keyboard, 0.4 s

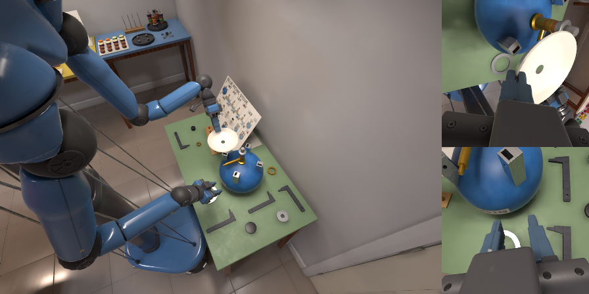R -57 862 401, 54 70 46, 61 5 -79, 36. L -47 738 652, 23 82 -52, 30 -57 -77, 3. Base. Camera 1046, -3 80 59, 100 4 0

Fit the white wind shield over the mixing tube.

L> d72 r24 s31 q1 j1 x3
